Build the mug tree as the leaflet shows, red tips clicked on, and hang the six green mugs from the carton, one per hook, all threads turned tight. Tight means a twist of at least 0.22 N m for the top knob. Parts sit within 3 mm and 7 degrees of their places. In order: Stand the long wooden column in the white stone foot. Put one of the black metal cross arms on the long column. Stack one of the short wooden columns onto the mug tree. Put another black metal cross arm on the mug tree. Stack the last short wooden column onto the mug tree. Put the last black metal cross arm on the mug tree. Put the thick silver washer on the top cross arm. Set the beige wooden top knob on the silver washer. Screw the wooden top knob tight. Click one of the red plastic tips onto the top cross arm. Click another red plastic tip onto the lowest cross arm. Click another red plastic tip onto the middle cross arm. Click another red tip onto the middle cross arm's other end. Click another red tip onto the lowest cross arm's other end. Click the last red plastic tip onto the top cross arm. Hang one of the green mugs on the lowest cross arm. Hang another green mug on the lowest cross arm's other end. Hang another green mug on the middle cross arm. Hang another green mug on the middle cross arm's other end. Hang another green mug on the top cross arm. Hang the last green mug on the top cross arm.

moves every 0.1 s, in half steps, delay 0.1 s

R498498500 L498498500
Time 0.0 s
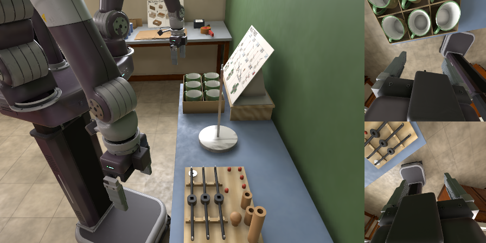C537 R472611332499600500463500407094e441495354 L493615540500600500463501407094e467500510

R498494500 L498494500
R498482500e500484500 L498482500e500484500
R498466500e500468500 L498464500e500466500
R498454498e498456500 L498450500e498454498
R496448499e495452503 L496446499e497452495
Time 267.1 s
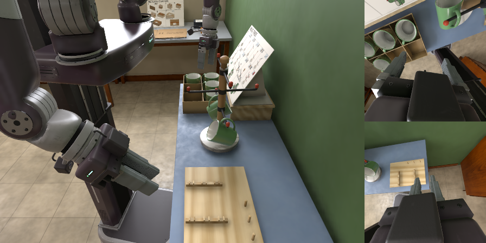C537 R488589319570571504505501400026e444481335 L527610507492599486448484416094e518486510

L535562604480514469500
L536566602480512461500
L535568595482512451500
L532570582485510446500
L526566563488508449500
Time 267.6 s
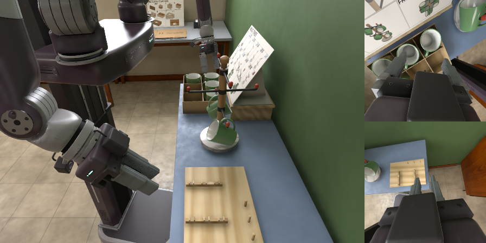C537 R488589319570571504505501400026e444481335 L537627533517593467433486427094e509509535

L515556536493504464500e467586538
L503542513
L499524504
hold
hold
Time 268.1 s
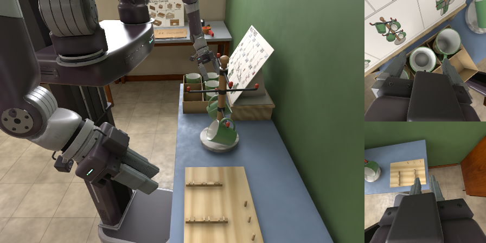C537 R488589319570571504505500400026e444481335 L540640542537584460428499431094e502528544

hold
hold
hold
L500498498
L501498496
hold
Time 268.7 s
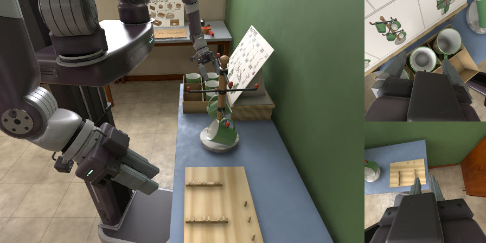C537 R488589319570571504505501400026e444481335 L540640542538584461428500430094e502528544

hold
hold
L500516498
L500534498
L502544498
L502544500
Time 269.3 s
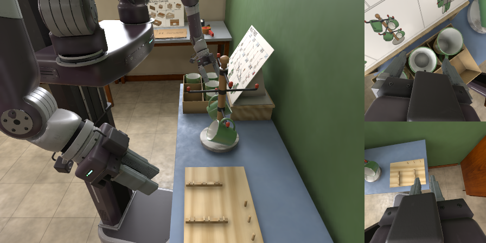C537 R488589319570571504505501400026e444481335 L541644541538584460428500431094e502532544

L498538500
L498526500502498498500
L498512502
L498502500500500498466
L498500500500500500500
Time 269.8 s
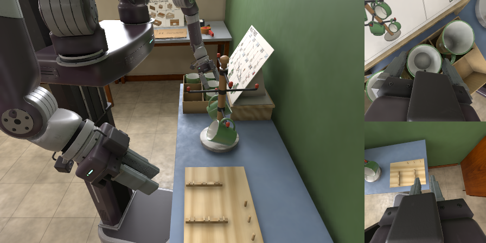C537 R488589319570571504505501400026e444481335 L541653541538584461428500430094e502541543

hold
hold
hold
hold
L500474500
L500448500
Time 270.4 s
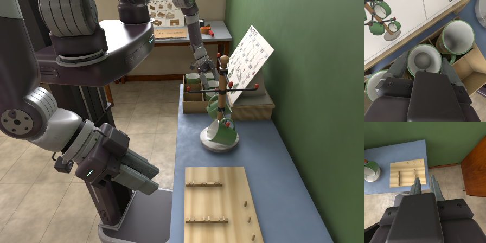C537 R488589319570571504505501400026e444481335 L541653541538584461428500430086e502541543

L500424500
L498412500
L501412496
L502420488498504500500
L512430464495510503500
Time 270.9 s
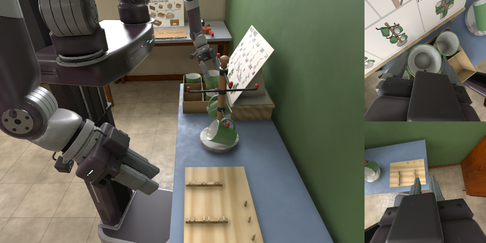C537 R488589319570571504505501400026e444481335 L541635541538584462429501430086e502523543

L519434437495516505500
L527440412492522507500
L532440396490524508500
L532442388492522509500
L532444386492520507500
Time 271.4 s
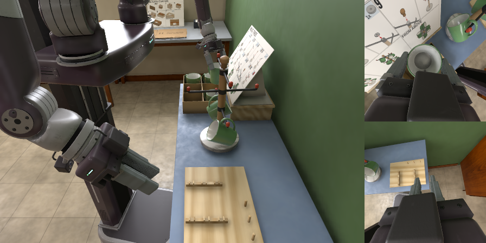C537 R488589319570571504505500400026e444481335 L546619523527584453420493441086e510507532

L532446386493520505500
L534448387493522505500
L538450389493520503500
Re500500502 L542452388496518499500e532468425
L549456392501518496500
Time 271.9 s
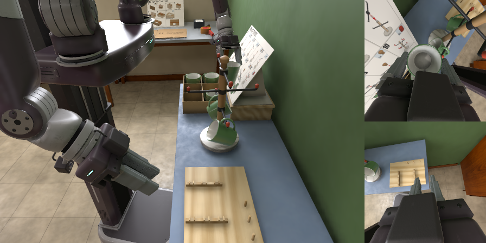C537 R488589319570571504505501400026e444481335 L556606493514583445411486457086e519497513

L558460398504518493500
L570464402507518485500
L579470408512518480500
L584476409515518477500
L581482407515518477500
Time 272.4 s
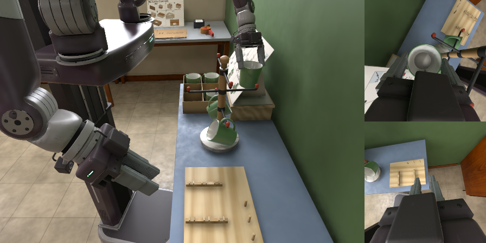C537 R488589319570571504505501400026e444481336 L572597467512585449404497471086e525492492

L563488397510518482500
L536494387506520489500
L501504390504522501500
L472512402502522511500
L461520435501516515500
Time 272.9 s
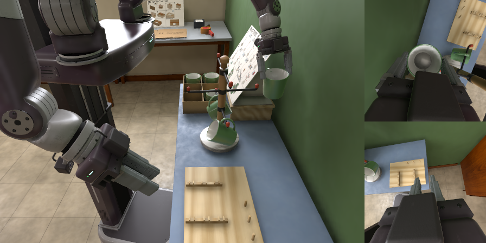C537 R488589319570571504505501400026e444481336 L585596439513588454401509490086e528497474

L464524466501512513500
L476528499
L487526516
L493514515
L496502507
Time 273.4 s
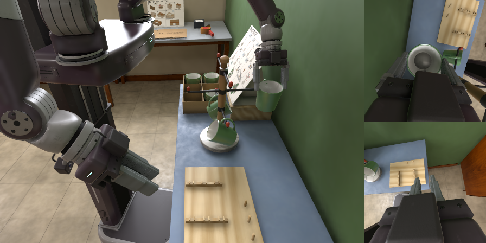C537 R488589319570571504505501400026e444481336 L578603431501589455400500499086e530503468

hold
hold
hold
hold
L497496505
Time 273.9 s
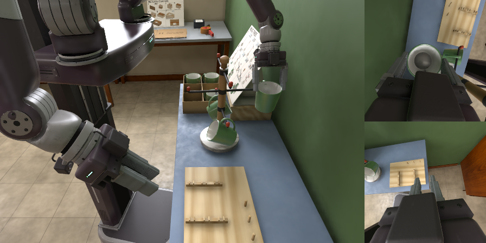C537 R488589319570571504505501400026e444481336 L578604431501589455400500499086e530503469

hold
hold
hold
L480494506
L463492509500498502500
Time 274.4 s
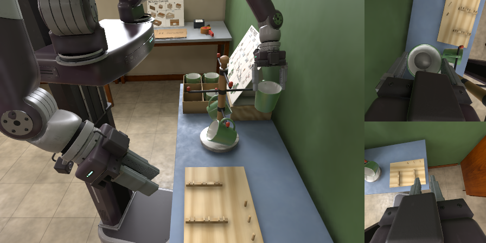C537 R488589319570571504505501400026e444481336 L577604432501589455400500499086e530503469

L450492506502498502500
L446500503505500503500
L457514501518502502500
L472528498534502503500
L480538496545502501500
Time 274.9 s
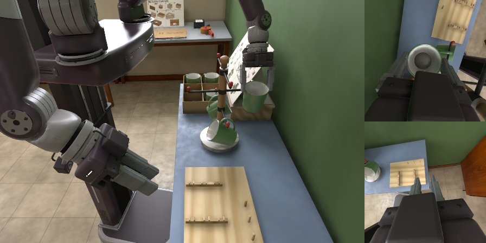C537 R488589319570571504505501400026e444481336 L566605432500593463400499498086e526497467

L484540499549500500500
L485538503549500500500
L488534508549500500500
L491532512545500499500
L493528515541500498500
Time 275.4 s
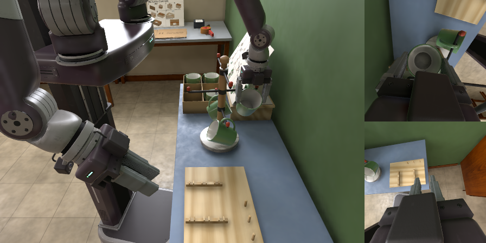C537 R488589319570571504505501400026e444481336 L562616432498600506400498498086e524504451

L493522515533500497500
L496518511527502498500
L496508507516500499500
L497502504506500499500
hold
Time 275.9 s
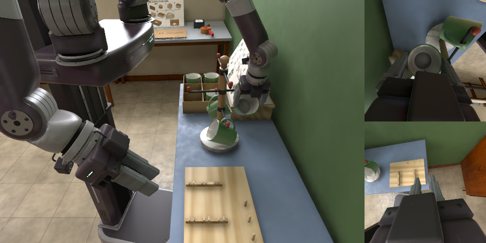C537 R488589319570571504505501400026e444481336 L561621435499596529400499497086e523514443

hold
L499496504500500500510
hold
hold
hold
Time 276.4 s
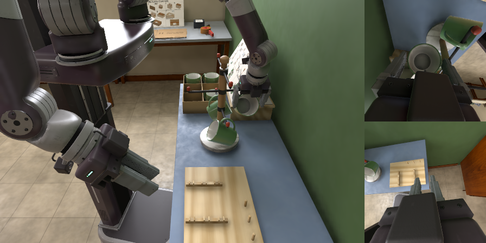C537 R488589319570571504505501400026e444481336 L561621435499596529400500498094e523514443

L498496502
L499478496
L500456490
L501446494500498500500
L507448506500496500500
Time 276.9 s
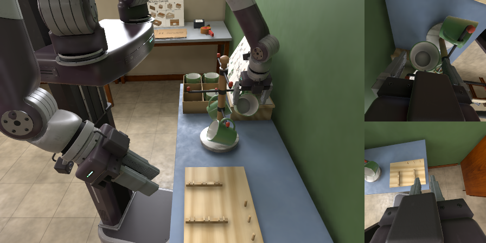C537 R488589319570571504505501400026e444481336 L561615433499596529400500497094e522511442

L515452534500490498500
L523454566500482498500
L513466595502474500500
L499480614503468505500
L480500623502466509500
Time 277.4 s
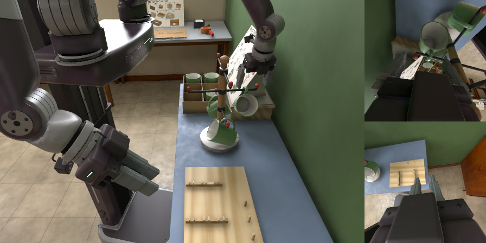C537 R488589319570571504505501400026e444481336 L565604448495596529402500482094e524501451

L467520620502466509500
L461534617502466509500
L460542612503468507500
L462548613501468504500
L462554611500472502500
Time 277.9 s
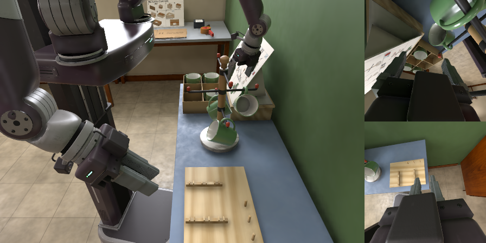C537 R488589319570571504505501400026e444481336 L557612479480594526412494453094e529500469

L461558608498476498500
L456558603499478494500
L449560598498480489500
L444562590497484487500
L448562575495488487500
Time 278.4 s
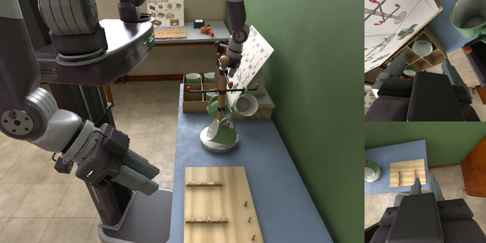C537 R488589319570571504505501400026e444481336 L546627506479596519424496435094e531508490

L458560555495490487500
L475552532496494489500
L491540512
L498522502
hold
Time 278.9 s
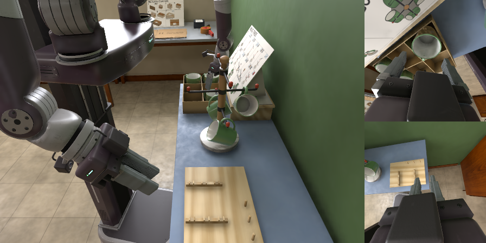C537 R488589319570571504505501400026e444481336 L539641516485598515428499431094e529518503

hold
hold
L500516500
L500534498
L500544498
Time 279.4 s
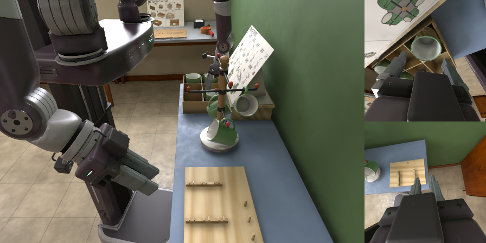C537 R488589319570571504505501400026e444481336 L539643516486598515428500431094e529520503

L500546500
L498540500e508540502
L498528502
L498514502
L500502502500500498466
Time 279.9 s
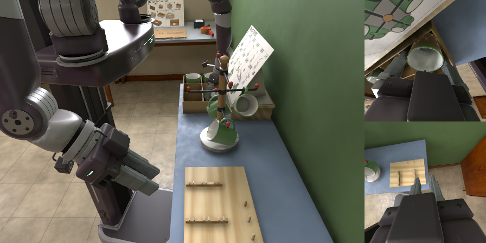C537 R488589319570571504505501400026e444481336 L539654516485598515428500431094e531530503

hold
hold
hold
hold
hold
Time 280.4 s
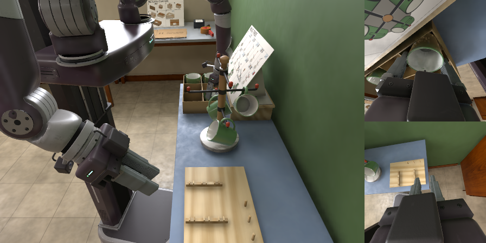C537 R488589319570571504505501400026e444481336 L539654516486598515428500431085e531531503

hold
hold
L500476500
L500448500
L500424502
L496416501500498502500
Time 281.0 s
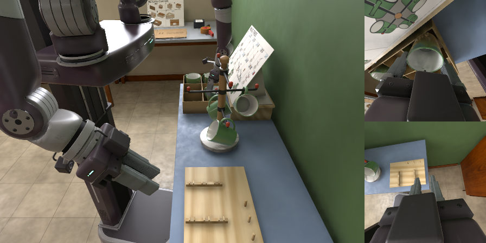C537 R488589319570571504505501400026e444481336 L540647516486598515428501431086e531526503

L494416499500496502500
L491428494500490502500
L482448486497476505500
L472466478494462507500
L458474465492446511500
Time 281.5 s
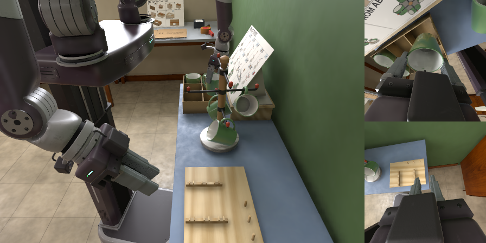C537 R488589319570571504505501400026e444481336 L537630513482598512437498422086e529508502

L446474454491436512500
L440476446489432514500
L436476444487430516500
L439476442486430518500
L441474439486430518500
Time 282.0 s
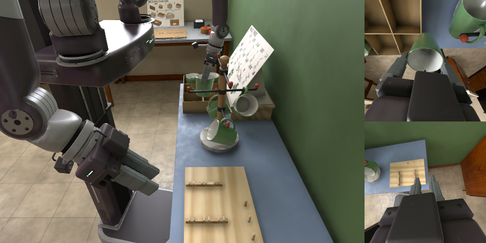C537 R488589319570571504505501400026e444481336 L523624500471595488492485401086e527502504

L442474437486430519500
L440474436488430520500
L442474437487432522500
L444472435487432522500
L446472436489432524500
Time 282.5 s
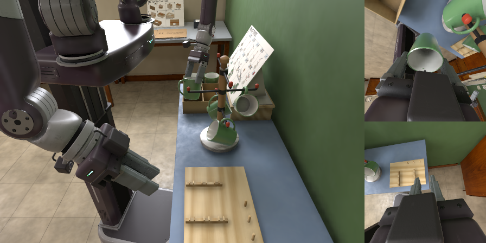C537 R488589319570571504505501400026e444481336 L508618483472587459554479419086e523499507

L448472436491432525500
L452472437489432524500
L455474440489432524500
L462476447491434523500
L471480455492438521500
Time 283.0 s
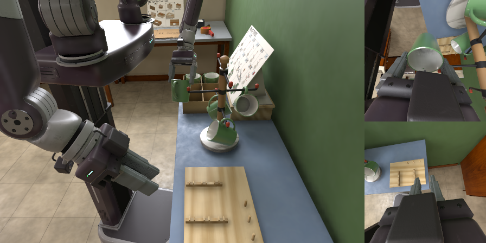C537 R488589319570571504505501400026e444481336 L496612467487578438594490468086e517500508

L487484467492450517500
L503488478496462511500
L519492490499480506500
L526496495497492504500
L518498500
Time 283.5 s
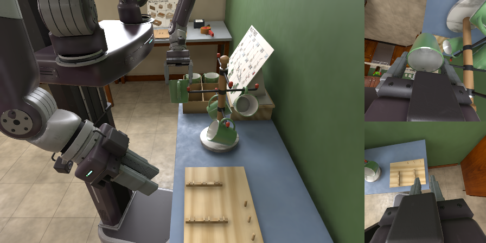C537 R488589319570571504505501400026e444481336 L497609460501575434600500502086e513500507

hold
hold
hold
hold
hold
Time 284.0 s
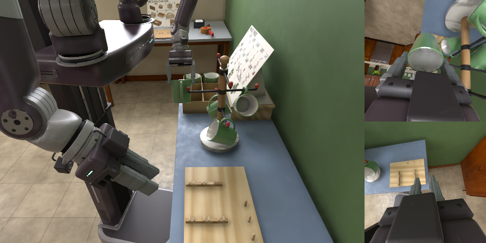C537 R488589319570571504505501400026e444481336 L498609460501574433600500502086e514500506

L500498500
hold
hold
hold
L516502503498502498500
L536506505499504496500
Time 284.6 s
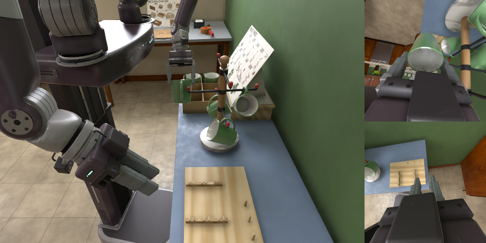C537 R488589319570571504505501400026e444481336 L499609460501574433600500502086e514500506

L550506506
Re502496490 L554504505496500499500e507498495
L547512500490498500500
L535524497484500499500
Re500500502 L525530497480500498500e533564527
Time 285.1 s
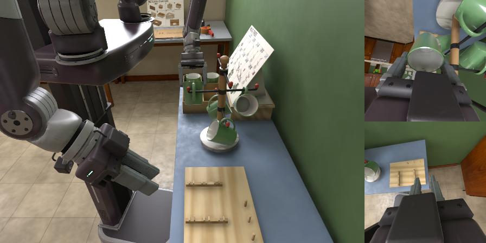C537 R488589319570571504505501400026e444481335 L511613460501571429600499500086e518502504

L519530496478498497500
L515528495480498498500
L509522496484498499500
L502510498
L498502500
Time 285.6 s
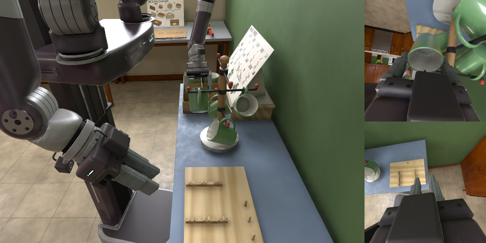C537 R488589319570571504505501400026e444481335 L516620459501558418600499501086e523518510

hold
hold
L500500502500500500510
hold
L499498506
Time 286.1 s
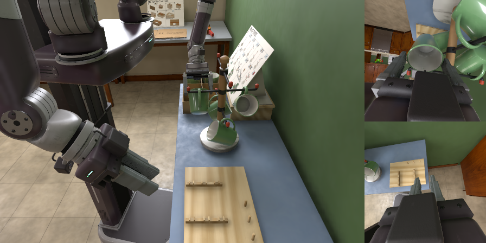C537 R488589319570571504505501400026e444481335 L516620459502558418600498501094e523519510

L498486520
L497474536502502498500
L498472549503506495500
L501478553506510489500
L507492563513520478500
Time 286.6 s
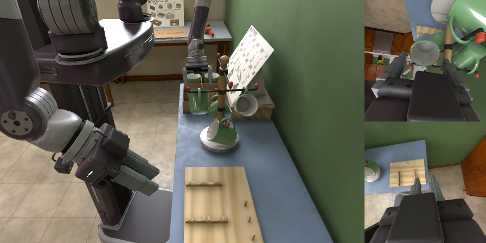C537 R488589319570571504505501400026e444481335 L516616467502559419600495499094e520514516

L513504572519530467500
L518516588525536458500
L524522601528540455500
L526524612532544454500
L527526614534544454500
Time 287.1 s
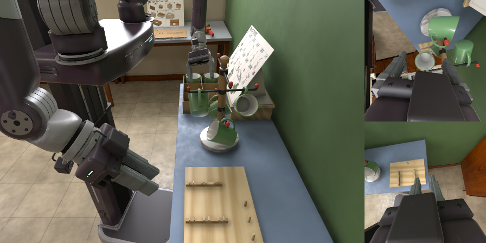C537 R488589319570571504505501400026e444481335 L520618489503574432588466467094e514508525

L530526619534546454500
L530526619534546456500
L532524619533546458500
L532524621535546458500
L533524625537548459500
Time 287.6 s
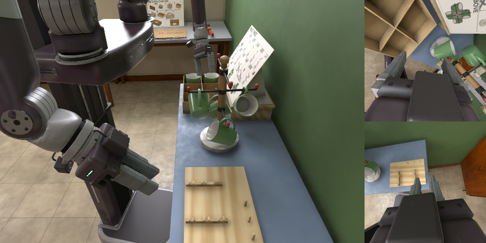C537 R488589319570571504505501400026e444481335 L529625520512588453548454426094e508508533

L533524625537550461500
L533522625538550463500
L532522621538548463500
L531524615540550465500
L527526604539548469500e483544525
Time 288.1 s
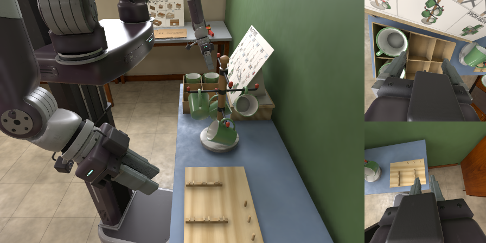C537 R488589319570571504505501400026e444481335 L537631552528593474496474403094e501516540

Re500502502 L523528587534542474500e486550519
L517532563527532479500
L511532533515518487500
L503532513
L500520502
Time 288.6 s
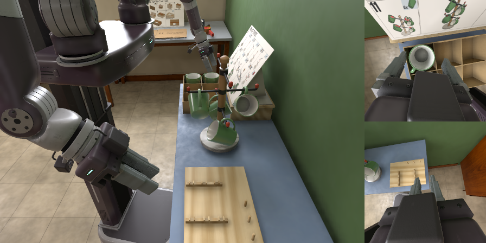C537 R488589319570571504505500400026e444481335 L542639568538591485465499406094e497529545

hold
hold
L500498500502500500500
hold
hold
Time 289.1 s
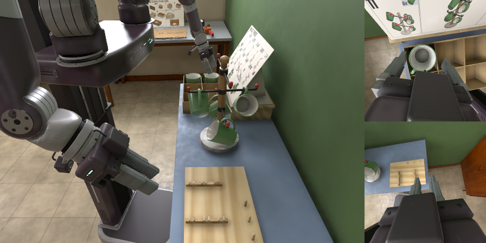C537 R488589319570571504505501400026e444481335 L542641569538591486465500406094e497532545

hold
hold
hold
hold
hold
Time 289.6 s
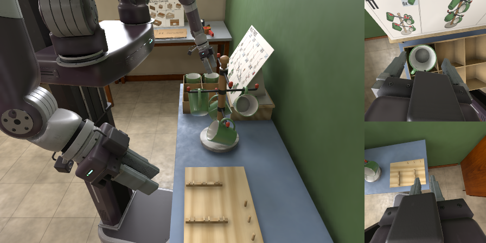C537 R488589319570571504505501400026e444481335 L542641569538591486465500406094e497532545

hold
hold
hold
hold
hold
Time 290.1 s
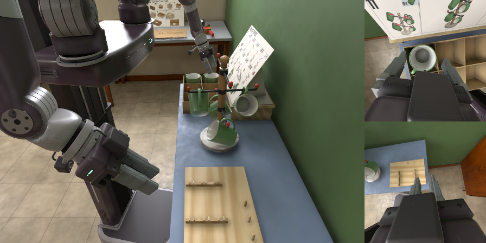C537 R488589319570571504505501400026e444481335 L542641569538591486465500406094e497532545

hold
hold
hold
hold
hold
